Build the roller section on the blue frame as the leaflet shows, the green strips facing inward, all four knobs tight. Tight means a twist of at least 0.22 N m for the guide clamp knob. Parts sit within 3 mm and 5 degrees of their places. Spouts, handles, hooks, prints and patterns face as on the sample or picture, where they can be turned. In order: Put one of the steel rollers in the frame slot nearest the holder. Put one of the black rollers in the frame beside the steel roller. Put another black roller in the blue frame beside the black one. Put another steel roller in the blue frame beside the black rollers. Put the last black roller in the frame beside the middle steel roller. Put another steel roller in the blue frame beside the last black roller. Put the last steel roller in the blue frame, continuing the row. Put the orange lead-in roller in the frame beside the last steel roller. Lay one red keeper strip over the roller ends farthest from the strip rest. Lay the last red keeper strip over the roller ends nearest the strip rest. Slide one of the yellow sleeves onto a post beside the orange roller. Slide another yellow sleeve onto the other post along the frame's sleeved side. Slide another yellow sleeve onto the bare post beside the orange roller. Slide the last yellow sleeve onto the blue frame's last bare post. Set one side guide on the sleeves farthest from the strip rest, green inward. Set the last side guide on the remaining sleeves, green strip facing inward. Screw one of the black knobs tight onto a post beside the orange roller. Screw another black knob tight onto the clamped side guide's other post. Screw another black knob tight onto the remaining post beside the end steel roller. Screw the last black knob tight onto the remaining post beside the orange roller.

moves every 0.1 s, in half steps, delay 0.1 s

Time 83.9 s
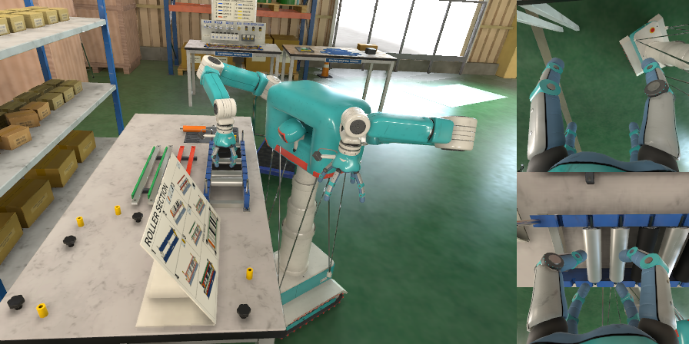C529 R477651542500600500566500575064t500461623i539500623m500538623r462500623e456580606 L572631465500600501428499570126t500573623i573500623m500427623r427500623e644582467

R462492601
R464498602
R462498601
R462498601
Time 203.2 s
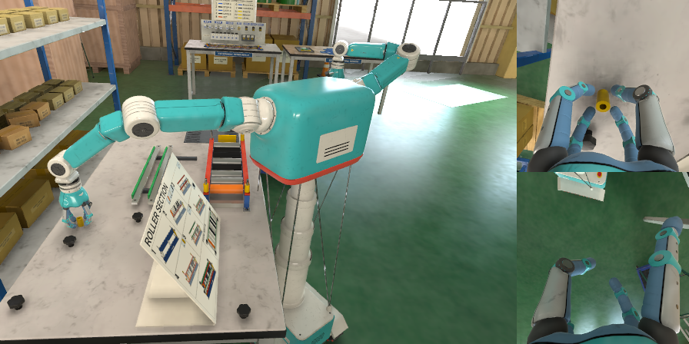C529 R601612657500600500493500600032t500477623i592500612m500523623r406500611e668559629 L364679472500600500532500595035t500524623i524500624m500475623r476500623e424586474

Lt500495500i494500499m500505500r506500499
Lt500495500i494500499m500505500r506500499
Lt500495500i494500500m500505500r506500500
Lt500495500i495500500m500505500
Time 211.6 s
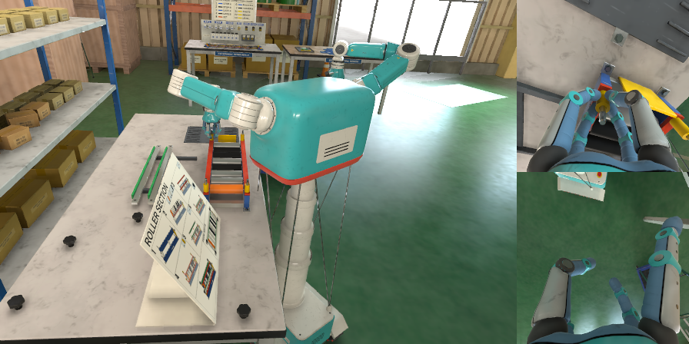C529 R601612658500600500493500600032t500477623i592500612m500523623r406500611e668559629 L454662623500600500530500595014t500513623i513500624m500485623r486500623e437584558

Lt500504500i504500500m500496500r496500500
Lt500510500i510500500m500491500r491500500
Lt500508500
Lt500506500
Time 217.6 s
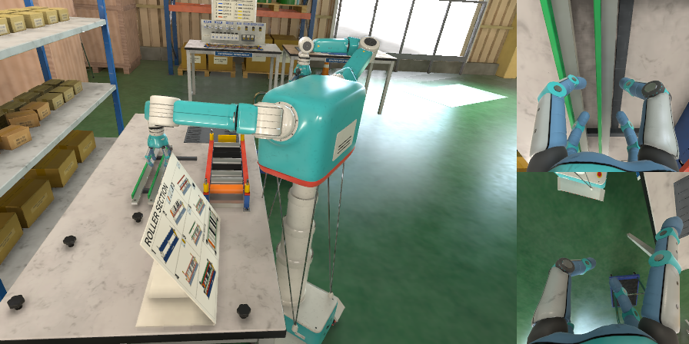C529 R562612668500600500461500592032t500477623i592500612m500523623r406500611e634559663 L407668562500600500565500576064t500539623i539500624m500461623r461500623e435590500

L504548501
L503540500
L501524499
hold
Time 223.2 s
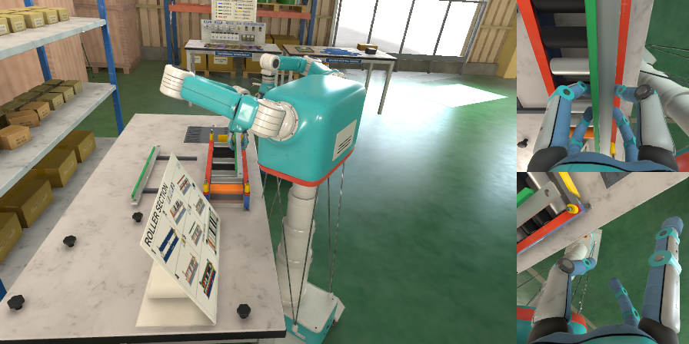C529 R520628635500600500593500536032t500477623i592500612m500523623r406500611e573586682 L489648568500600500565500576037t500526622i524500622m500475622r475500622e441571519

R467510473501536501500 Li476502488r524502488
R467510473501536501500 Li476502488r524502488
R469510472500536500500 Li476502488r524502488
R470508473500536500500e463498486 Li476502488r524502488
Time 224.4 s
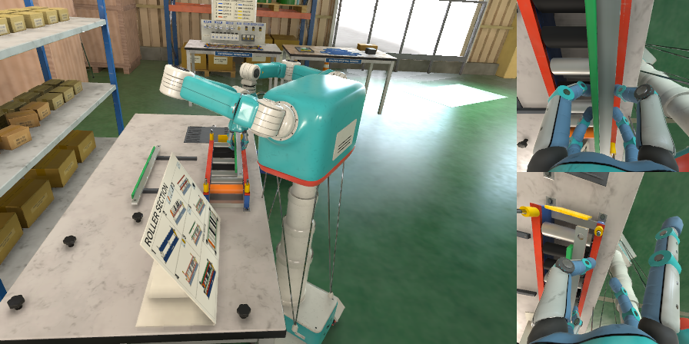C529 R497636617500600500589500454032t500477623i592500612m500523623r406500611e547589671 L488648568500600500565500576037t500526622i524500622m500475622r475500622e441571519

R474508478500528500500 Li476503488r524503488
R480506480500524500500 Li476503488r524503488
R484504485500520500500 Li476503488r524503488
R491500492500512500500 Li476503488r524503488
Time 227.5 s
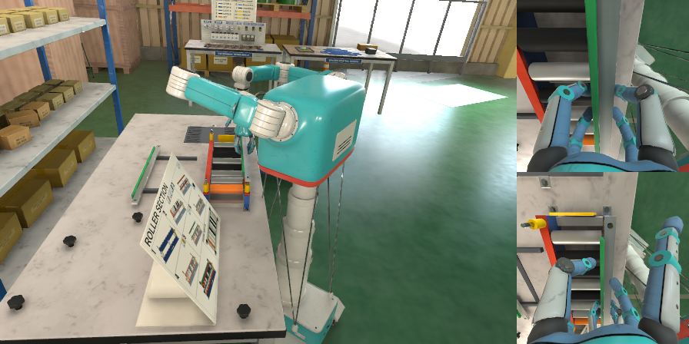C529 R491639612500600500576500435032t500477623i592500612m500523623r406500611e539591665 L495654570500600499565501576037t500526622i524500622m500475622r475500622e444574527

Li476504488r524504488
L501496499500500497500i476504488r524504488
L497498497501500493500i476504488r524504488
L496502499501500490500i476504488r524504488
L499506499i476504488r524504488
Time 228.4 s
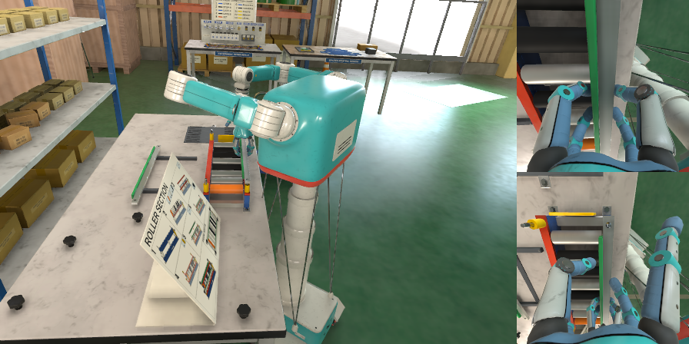C529 R491639612500600500576500435032t500477623i592500612m500523623r406500611e539591665 L495656570505600500565497576036t500526622i524500622m500475622r475500622e443577524

Li476504489r524504489
L500496500t500483493i476504488r524504488
Li476505488r524505488
L500498500t500491497i487502495m500512495r513502495
Lt500500499i499500500m500501500r501500500
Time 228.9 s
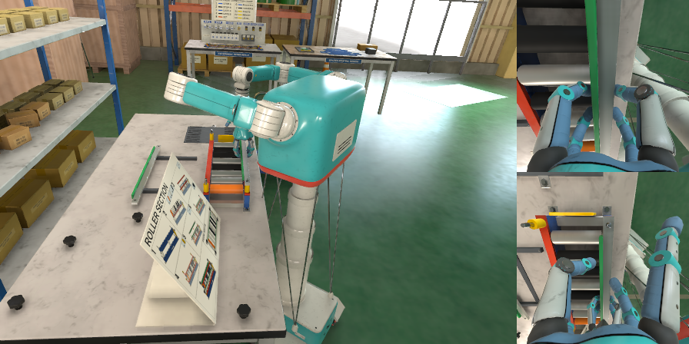C529 R491639612500600500576500435032t500477623i592500612m500523623r406500611e539591665 L495658570505600500565497576037t500526622i524500622m500475622r474500622e443578525

Lt500501500i501500500m500499500r499500500
Lt500502500i503500500m500498500r498500500
Lt500503500i503500500m500497500r497500500
Lt500506500i507500500m500493500r494500500
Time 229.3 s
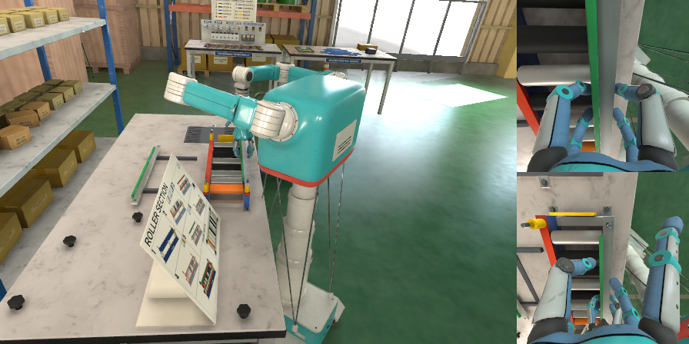C529 R491639612500600500576500435032t500477623i592500612m500523623r406500611e539591665 L495658570505600500565497576041t500528623i527500623m500473623r472500623e443578525

Lt500507500i508500500m500492500r494500500
Lt500505500i506500500m500494500r495500500
Lt500501500r498500500
hold
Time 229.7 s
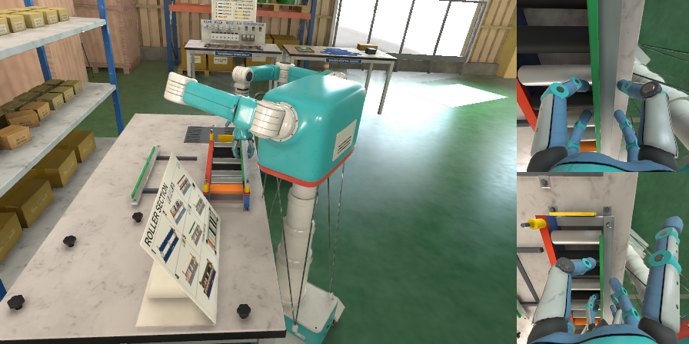C529 R491639612500600500576500435032t500477623i592500612m500523623r406500611e539591665 L495658570505600500565497576056t500535623i535500623m500465623r465500623e443578525

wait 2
R524494515 L501470499
R548492534 L499442499500498500500t500504500i504500500m500496500r496500500
R568490551 L489436497499488501500
R578490558 L475446494499476501500
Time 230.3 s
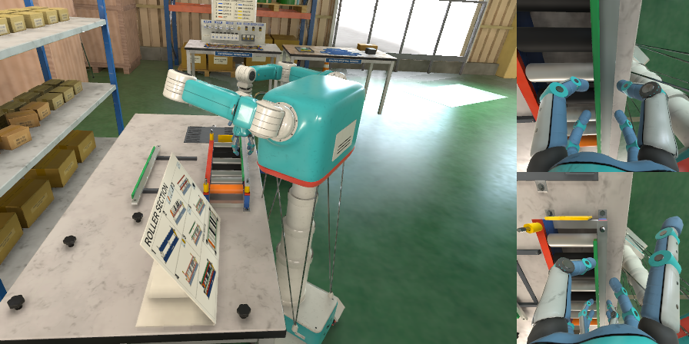C529 R496638616500600500576500435032t500477623i592500612m500523623r406500611e544591669 L494652570505600500565497576057t500535623i535500623m500465623r465500623e442575523

R582488562 L463466495499468501500
R585486562500500500500 L459484496499464501500
R587486563 L458494497499464501500
R587488563 L459496496499464501500e493492473
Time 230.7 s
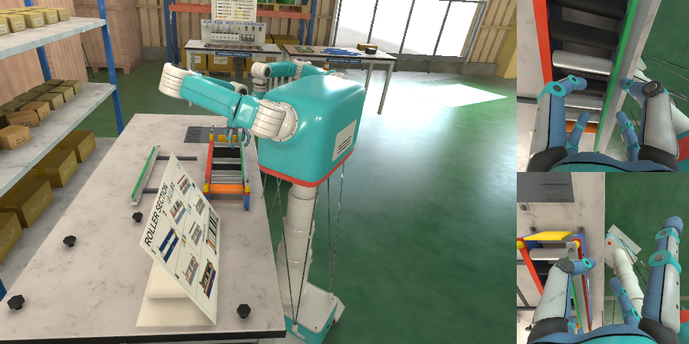C529 R513636629500600500576500435032t500477623i592500612m500523623r406500611e564589679 L487645569504600500547498588063t500538623i538500623m500462623r462500623e441570516

R585488565 L458496495499464501500e494492475
R585488565 L458494495499464501500e494494475
R585488565500500500500 L458496495499464501500
R585488565 L458494495499464501500
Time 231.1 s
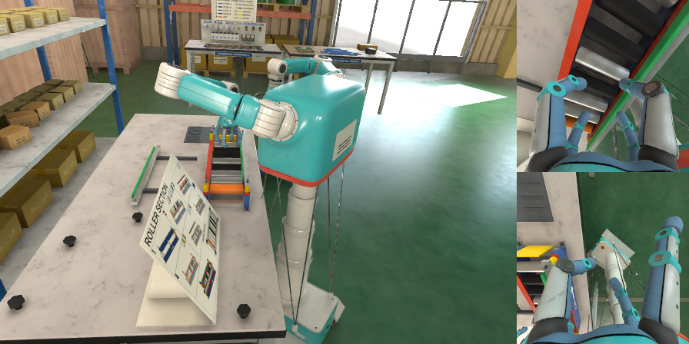C529 R531634643500600500576500435032t500477623i592500612m500523623r406500611e590584684 L478644568504600500522499598063t500538623i538500623m500462623r462500623e439568510

R585486565 L458494495499464501500
R584486563 L459494496499464501500
R582488562 L459496496499464501500
R575490558 L456496496499464501500
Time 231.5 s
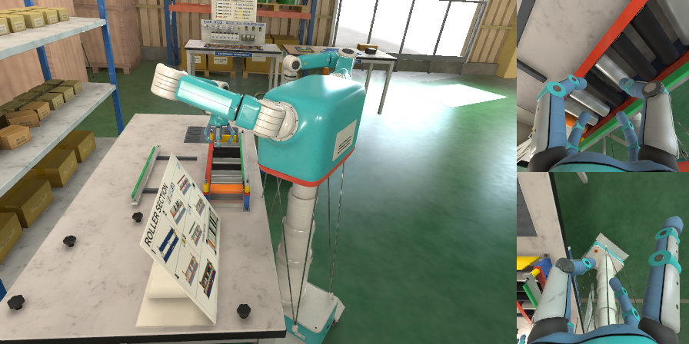C529 R547632655500600500576500435032t500477623i592500612m500523623r406500611e618573677 L470644567503600500498501600063t500538623i538500623m500462623r462500623e438568505

R561490546501500501500 L456494496500464503500
R545492534 L458494495501464501500
R524494518 L459494496500464500500
R509496506 L458496497499464501500
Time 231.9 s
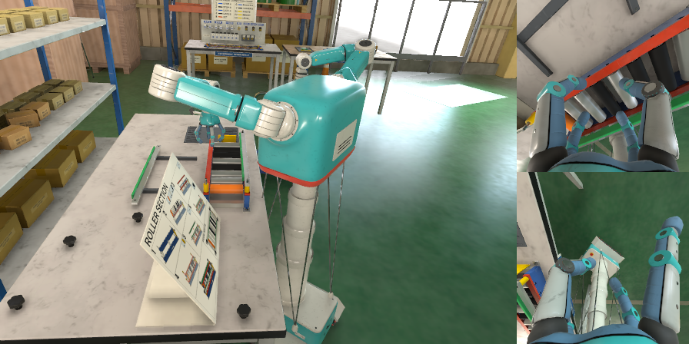C529 R562630666499600500576501435032t500477623i592500612m500523623r406500611e633561665 L459643566502600500468501595063t500538623i538500623m500462623r462500623e437568501

L458496497499464501500
L458494495499464501500e500496489
L458494495500464503500e501492490
L459494496500464503500
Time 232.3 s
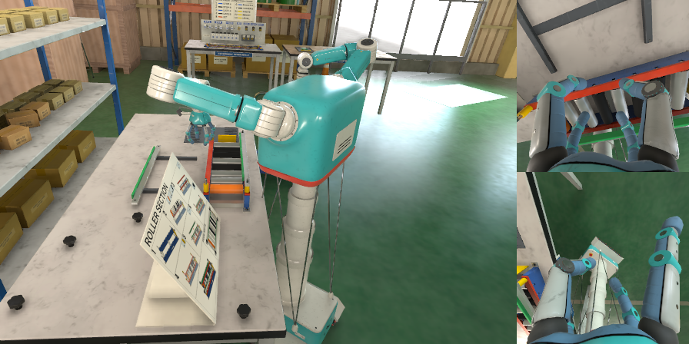C529 R563630667500600500576500435032t500477623i592500612m500523623r406500611e634560664 L450642566502600500444502583063t500538623i538500623m500462623r462500623e437568498

L459494496500464500500
L458496495500464500500
L458498495500464503500
L459498496500464503500
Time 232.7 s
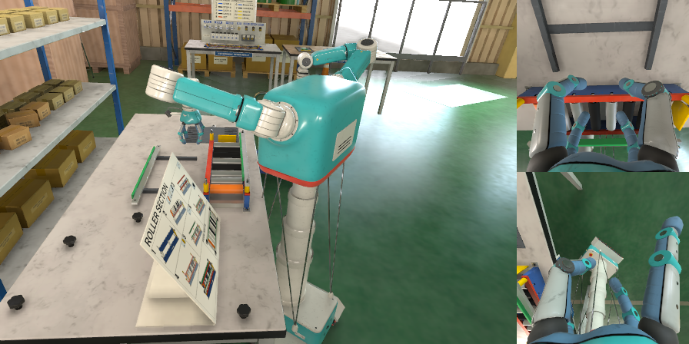C529 R563630667500600500576500435032t500477623i592500612m500523623r406500611e634561664 L441642565501600500424501565063t500538623i538500623m500462623r462500623e437567496

L459500496500464500500
L458502497500464500500
L459504496500464500500
L459506496500464500500
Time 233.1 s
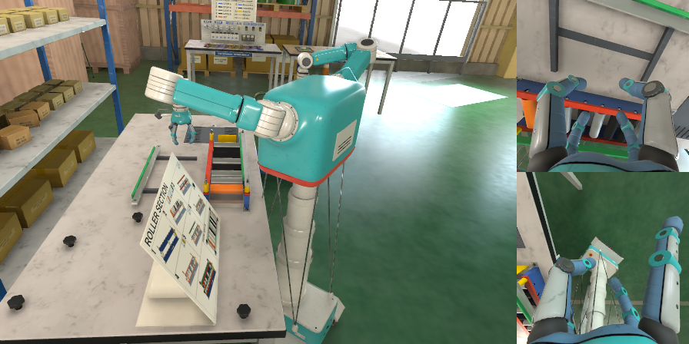C529 R563630667500600500576501435032t500477623i592500612m500523623r406500611e634561664 L431642564501600500409501542063t500538623i538500623m500462623r462500623e437568495

L459508496501464501500
L459510496500464503500
L459512496499464501500
L459514496500464500500
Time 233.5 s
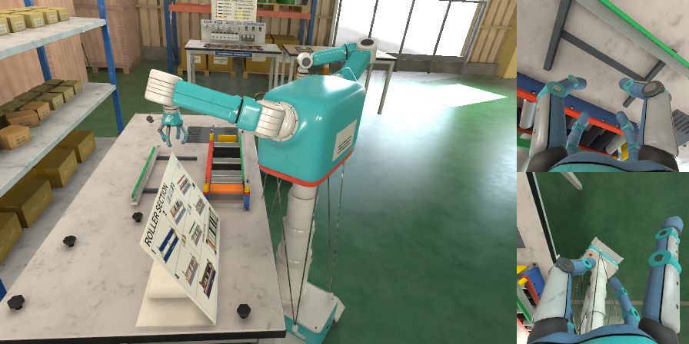C529 R563630667500600500576500435032t500477623i592500612m500523623r406500611e634561664 L422645563500600500401500516063t500538623i538500623m500462623r462500623e436570496

L459516496500464500500
L459516496500464500500
L459516496501464501500
L459518496501464501500
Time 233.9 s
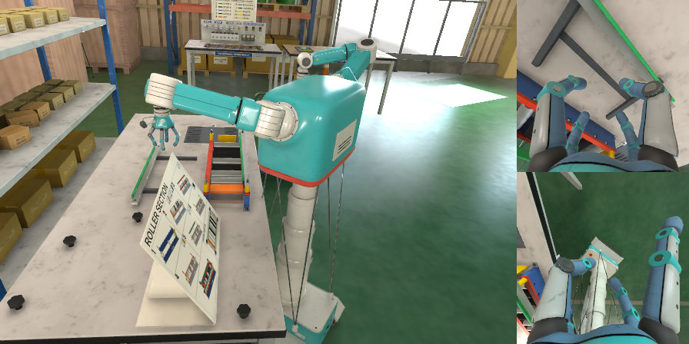C529 R563630667500600500576500435032t500477623i592500612m500523623r406500611e634561664 L413648563500600500401500489063t500538623i538500623m500462623r462500623e436574498

L460518495500464500500
L460518495500466500500
L459516496500464500500
L460516497500464500500
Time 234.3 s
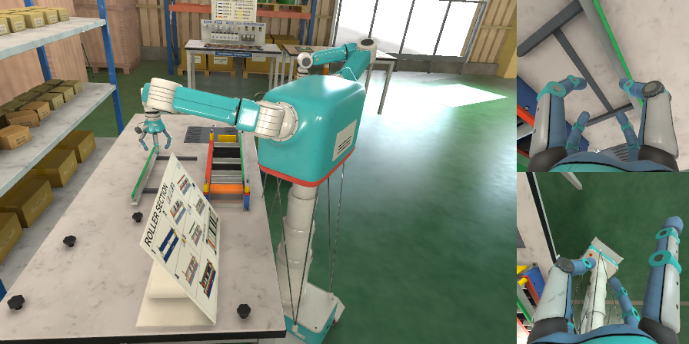C529 R563630667500600500576500435032t500477623i592500612m500523623r406500611e634561664 L404653562500600500407500463063t500538623i538500623m500462623r462500623e435578500

L459518496500464500500
L462522496500464500500
L472534497501466501500
L484546499501468501500
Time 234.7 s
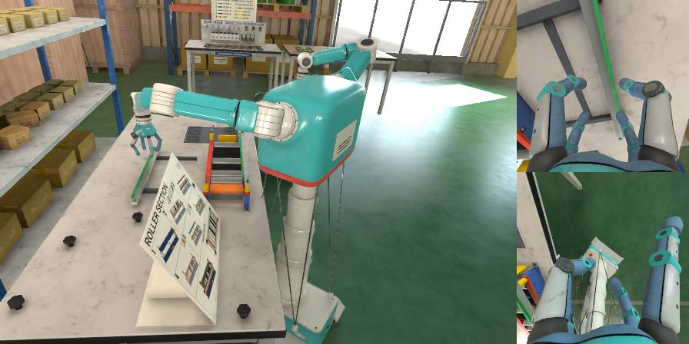C529 R563630667500600500576500435032t500477623i592500612m500523623r406500611e634561664 L395657561500600500421500439063t500538623i538500623m500462623r462500623e436583505

L493546499499474501500
L499538499499482501500
L501520499500490500500
hold
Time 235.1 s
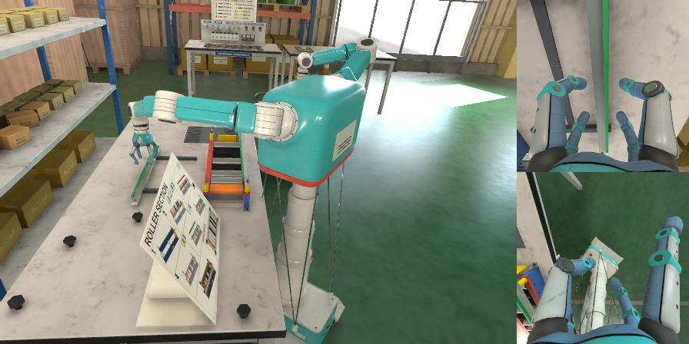C529 R563630667500600500576500435032t500477623i592500612m500523623r406500611e634561664 L393667561500600500434500425063t500538623i538500623m500462623r462500623e436589508

hold
L501496501
hold
hold
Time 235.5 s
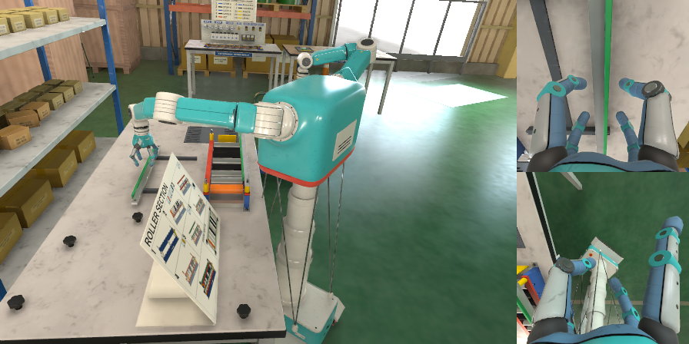C529 R563630667500600500576500435032t500477623i592500612m500523623r406500611e634561664 L393668561500600500435500424063t500538623i538500623m500462623r462500623e436590509

L506518497
L508540497
L508550497500502500500
L504542499
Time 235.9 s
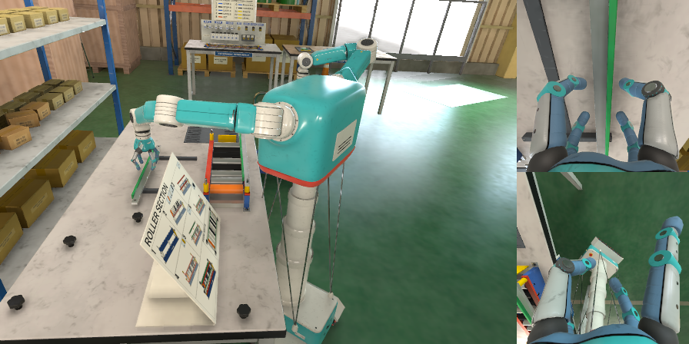C529 R563630667500600500576500435032t500477623i592500612m500523623r406500611e634561664 L394674561500600500435500424063t500538623i538500623m500462623r462500623e436593509

L501522499
L500506500
hold
Lt500496500i496500500m500504500r504500500
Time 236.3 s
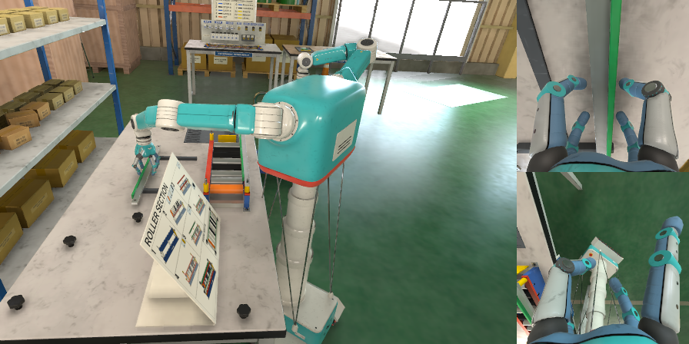C529 R563630667500600500576500435032t500477623i592500612m500523623r406500611e634561664 L394678561500600500434500425063t500538623i538500623m500462623r462500623e437596510

L501496499t500495500i495500500r505500500
Lm500504500
Lt500495500i495500500m500504500r505500500
Lt500495500i495500500m500504500r505500500
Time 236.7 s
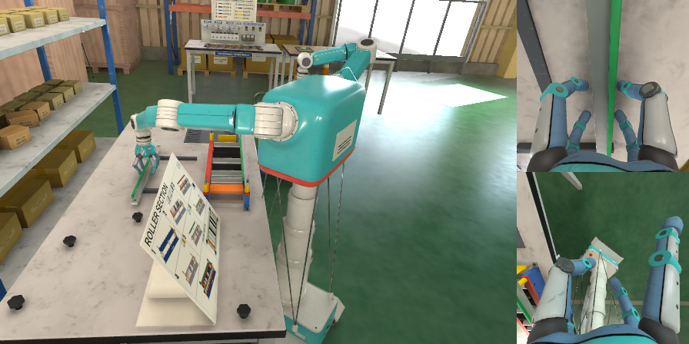C529 R563630667500600500576500435032t500477623i592500612m500523623r406500611e634561664 L394678561500600500434500425055t500534623i534500623m500465623r466500623e437596510

Lm500504500r505500500
Lt500496500i496500500m500504500r505500500
Lt500496500i496500500m500504500r505500500
Lt500495500i496500500m500504500r505500500
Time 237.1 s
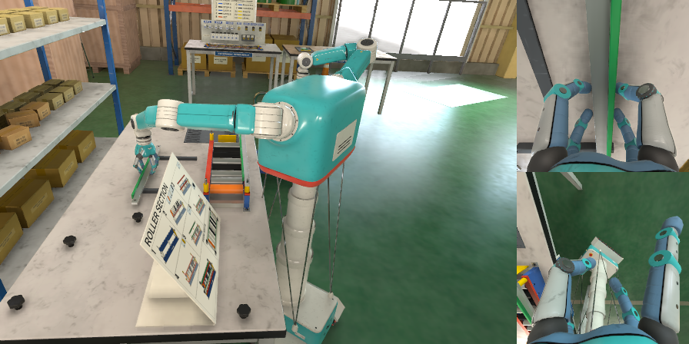C529 R563630667500600500576500435032t500477623i592500612m500523623r406500611e634561664 L394678561500600500434500425046t500529623i529500623m500469623r471500623e437596510

Lt500501500i496500500m500504500r499500500
Li501500500m500504500
Lt500495499i494500499m500505499r507500498
Lt500487495i485500494m500513495r518500493
Lt500481492i475500488m500523489r527500488
Lt500482492i474500487m500525488r526500488
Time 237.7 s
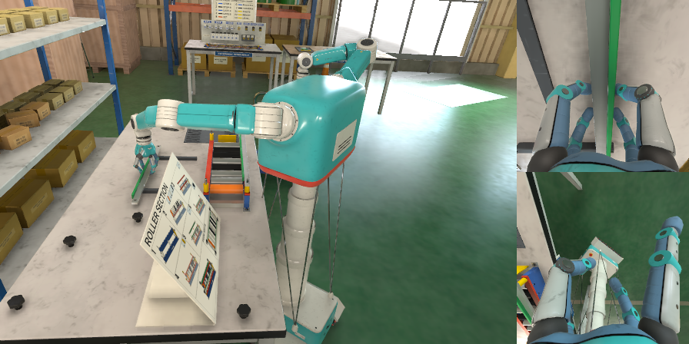C529 R563630667500600500576500435032t500477623i592500612m500523623r406500611e634561664 L394678561500600500434500425039t500526623i527500623m500473623r474500623e437596510

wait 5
L500494500
hold
hold
Li476499489m501523489r524499489
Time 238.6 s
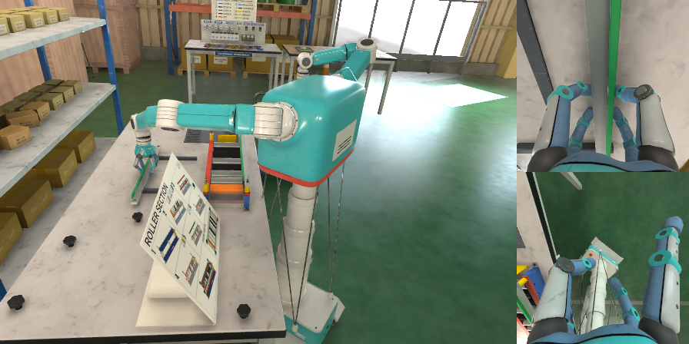C529 R563630667500600500576500435032t500477623i592500612m500523623r406500611e634561664 L394679561500600500434500425036t500525622i525500622m500475622r475500622e437597510

L501490499i476499489m501523489r524499489
L501468499i476499489m501523489r524499489
L501438499i476499489m501523489r524499488e494454489
L501410499i476499489m501523489r524499488
L501392499i476499489m501523489r524499488
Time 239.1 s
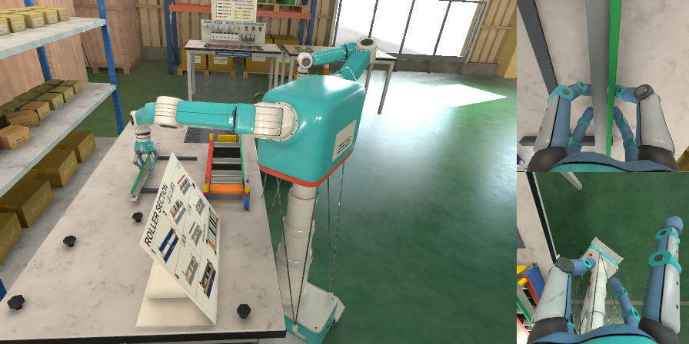C529 R563630667500600500576500435032t500477623i592500612m500523623r406500611e634561664 L394673561500600500434500425036t500525622i525500622m500475622r475500622e436592509

L504388499500502500500i476498488m501523488r524498488
L508394500500508500500i476498488m501523488r524498488
L517428500500520500500i476498489m501523489r524498488
L524464501500530500500i476498488m501523489r524498488
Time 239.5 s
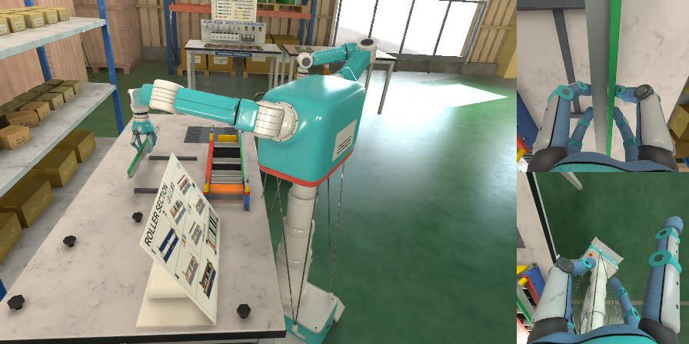C529 R563630667500600500576500435032t500477623i592500612m500523623r406500611e634561664 L394651561500600500432500426036t500525622i525500622m500475622r475500622e436578505

L528488500500536500500i476498488m501523489r524498488
L528492503500536500500i476498488m501523489r524498488
L528494500500536500500i476498488m501523489r524498488
L528496500500536500500i476498488m501523489r524498488
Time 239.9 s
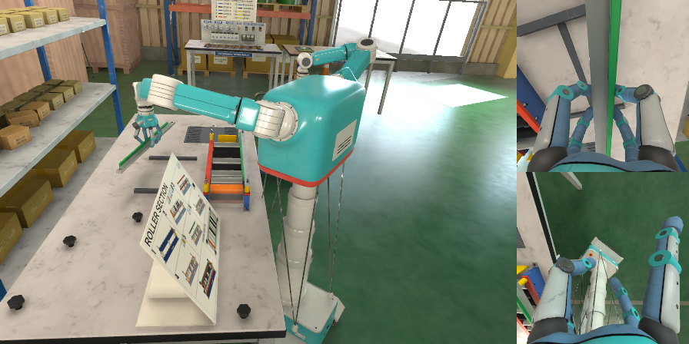C529 R563630667500600500576500435032t500477623i592500612m500523623r406500611e634561664 L400647561500600500417500445036t500525622i525500622m500475622r475500622e436575501

L528496500500536500500i476498488m501523489r524498488
L528496503500536500500i476498488m501523489r524498488
L528494503500536500500i476498488m502523489r524498488
L528496503500536500500i476497488m502523489r524497488
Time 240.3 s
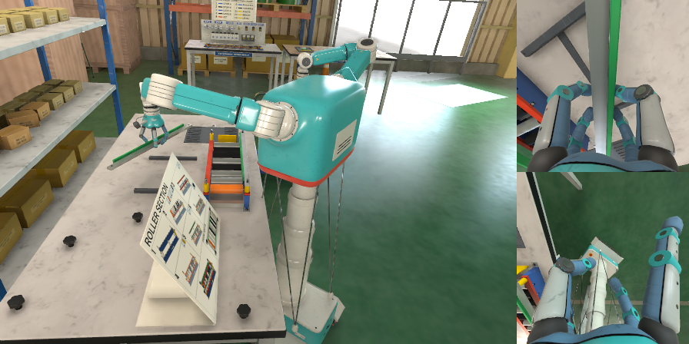C529 R563630667500600500576500435032t500477623i592500612m500523623r406500611e634561664 L405647561500600500405500469036t500525622i525500622m500475622r475500622e436574499

L528496500500536500500i476497488m502523489r524497488
L528496500500536500500i476497488m502523489r524497488
L528494500500536500500i476497488m502523489r525497488
L527494501500536500500i476497488m502523489r525497488
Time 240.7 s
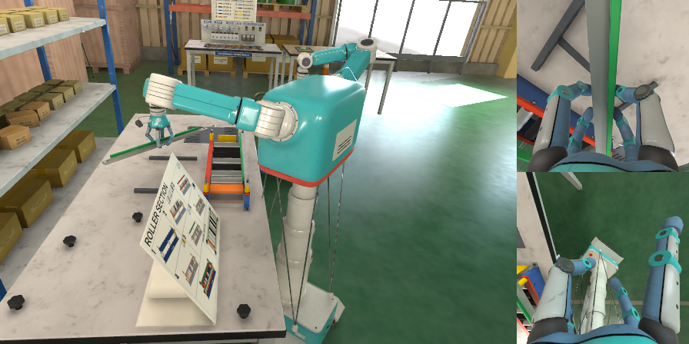C529 R563630667500600500576500435032t500477623i592500612m500523623r406500611e634561664 L411647562500600500400500496036t500525622i525500622m500475622r475500622e436573497

L528494503500536500500i476497488m502523489r525497488
L530496501500536500500i476497488m502523489r524497488
L528496500500536500500i476497488m502523489r524497488
L528496500500534500500i476497488m502523489r525497488
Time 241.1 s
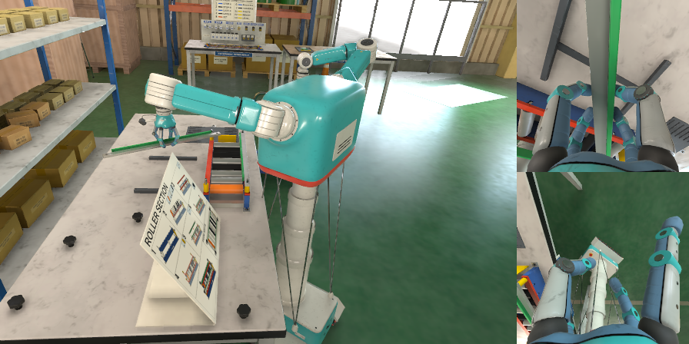C529 R563630667500600500576500435032t500477623i592500612m500523623r406500611e634561664 L417647562500600500403500523036t500525622i525500622m500475622r475500622e436573496

L528496500500534500500i476497488m502523489r525497488e501492499
L527494501500536500500i476497488m502523489r524497488
L527494501500536500500i476497488m502523489r524497488
L530494501500536500500i476497488m502523489r524497488
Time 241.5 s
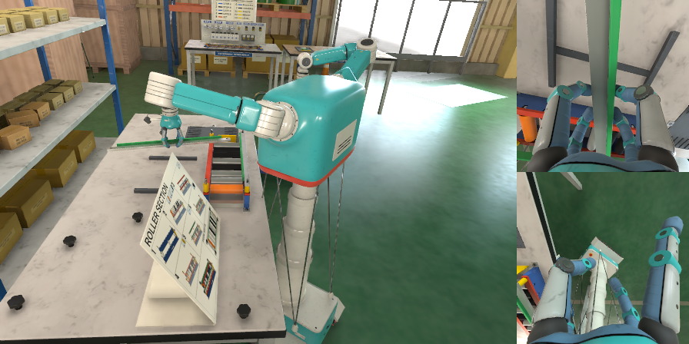C529 R563630667500600500576500435032t500477623i592500612m500523623r406500611e634561664 L423647563500600500412500548036t500525622i525500622m500475622r475500622e436572495

L530496501500536500500i476496488m502523489r524496488
L528494500500536500500i476496488m502523489r524496488
L527496501500536500500i476496488m502523489r524496488
R497498497 L528496503500536500500i476496488m502523489r524496488
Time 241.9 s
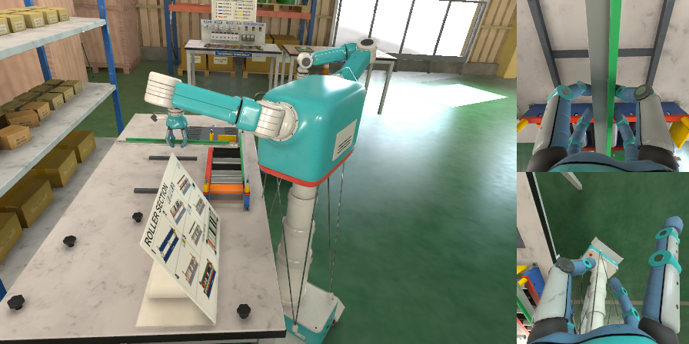C529 R563630667500600500576500435032t500477623i592500612m500523623r406500611e634561664 L428647563500600500426500567036t500525622i525500622m500475622r475500622e436572495

R476500485 L530496501500536500500i476496488m502523489r524496488
R450502471 L528494500500536500500i476496488m502523489r524496488
R426504458 L527496501500536500500i476496488m502523489r524496488
R412504450e397568570 L527496501500536500500i476496488m502523489r524496488
